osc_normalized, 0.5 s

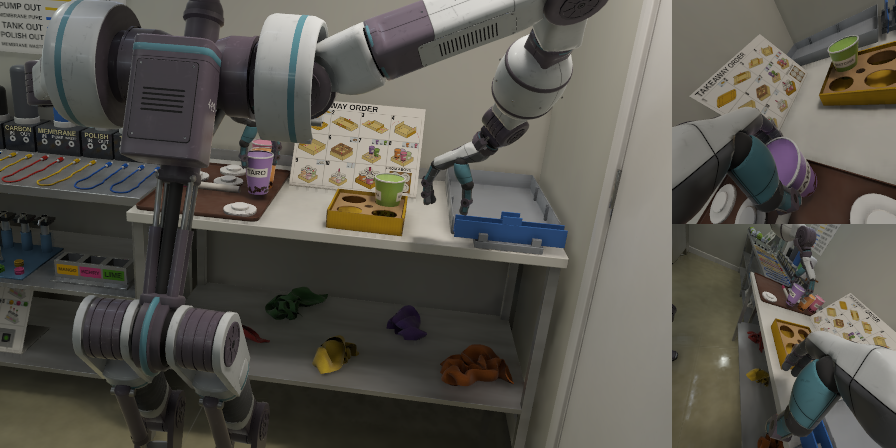R 447 -517 943, -1 0 -100, 58 81 0, 82, tips 21 7 153, 30 109 155, 6 109 155. L 737 33 922, 1 1 -100, -71 71 0, 75, tips 22 -10 153, 30 -105 155, 6 -106 154. Base. Camera -1121 -403 1452, 93 10 -35, 13 -99 6

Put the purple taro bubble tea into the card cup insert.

[0.000, 0.000, 0.000, 0.000, 0.000, 0.000, -0.38, 0.000, 0.000, 0.000, 0.000, 0.000, 0.000, 0.000, 0.000, 0.000, -0.092, -0.649, 0.228, 0.000, 0.000, 0.000, -0.02, 0.000, 0.000, 0.000, 0.000, 0.000, 0.000, 0.000, 0.000, 0.000, 0.000, 0.000, 0.000]
